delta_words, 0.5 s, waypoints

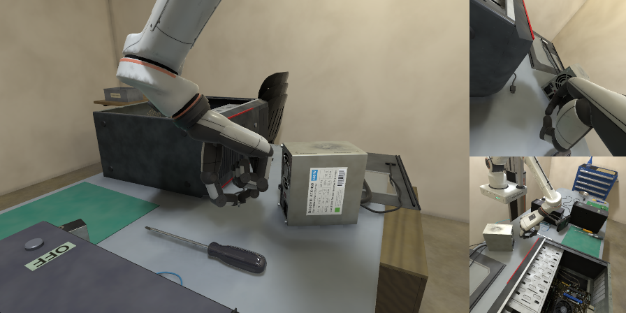R 8 265 476, 7 99 -12, 91 -1 42, 0, tips 24 54 154, 27 77 157, 9 63 92, -15 60 82, -31 59 74. Camera 314, 0 33 95, 100 1 0

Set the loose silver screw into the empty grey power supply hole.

R right 15 up 49 near 10 tipnear 24 ccw 27 tipright 11t501504498i501496498m500500500r500500500l501499500
